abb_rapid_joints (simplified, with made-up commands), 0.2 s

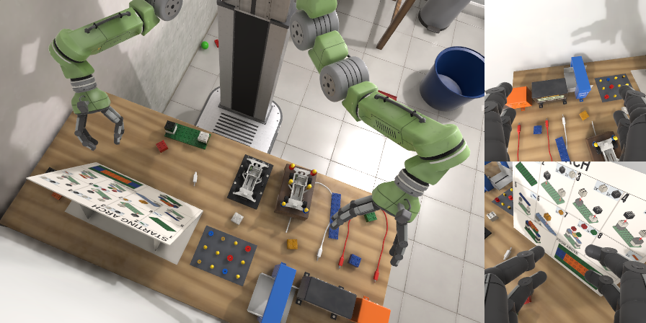R joints 19 -32 87 51 65 -96 66, 572 -211 235, 56 42 -72, 60 -80 0, 49, tips 18 -33 146, 18 33 147, -18 33 147, -18 -33 147. L joints 45 15 60 50 74 -116 86, 594 511 365, 69 -12 -72, -18 -98 0, 126, tips 18 74 147, 18 -74 147, -18 -74 147, -18 74 147. Torso joints 786. Base. Camera 785 248 1088, -33 -8 -94, -36 93 5
T_ROB_R: MoveAbsJ [18.6,-32.1,87.4,51.2,64.5,-95.8,65.5], v10, fine, tool0;
T_ROB_R: g_MoveTo 49.5;
T_ROB_R: Set_thumb [18.4,-32.7,146.4];
T_ROB_R: Set_index [18.4,32.8,146.7];
T_ROB_R: Set_middle [-18.4,33.3,146.7];
T_ROB_R: Set_ring [-18.4,-33.2,146.7];
T_ROB_L: MoveAbsJ [45.2,14.6,60.2,50.1,74.1,-116.3,86.2], v10, fine, tool0;
T_ROB_L: g_MoveTo 126.1;
T_ROB_L: Set_thumb [18.4,74.0,146.6];
T_ROB_L: Set_index [18.4,-74.0,146.6];
T_ROB_L: Set_middle [-18.4,-74.0,146.6];
T_ROB_L: Set_ring [-18.4,74.0,146.6];
Set_torso [785.8];
Set_base [0.0,0.0,0.0];

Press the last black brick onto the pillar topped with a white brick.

T_ROB_R: MoveAbsJ [18.2,-31.2,87.0,50.6,64.2,-95.5,65.6], v20, fine, tool0;
T_ROB_R: g_MoveTo 49.6;
T_ROB_R: Set_thumb [18.4,-32.8,146.4];
T_ROB_R: Set_middle [-18.4,33.1,146.6];
T_ROB_R: Set_ring [-18.4,-33.1,146.7];
T_ROB_L: MoveAbsJ [44.9,15.3,59.5,49.6,73.6,-115.8,85.9], v30, fine, tool0;
T_ROB_L: Set_index [18.4,-74.1,146.5];
T_ROB_L: Set_middle [-18.4,-74.1,146.5];
T_ROB_L: Set_ring [-18.4,74.1,146.5];
